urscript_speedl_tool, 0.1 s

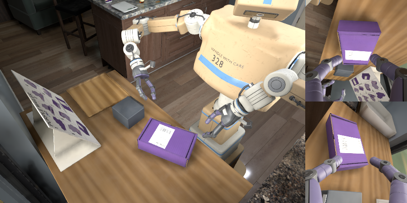R -11 652 680, 36 50 -79, -56 -57 -61, 50, tips 0 -34 146, 0 33 147. L 210 640 499, -47 87 16, -32 0 -95, 51, tips 0 34 146, 0 -34 147. Base. Camera 830, 0 71 71, 100 -1 0

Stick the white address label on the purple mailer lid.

halt
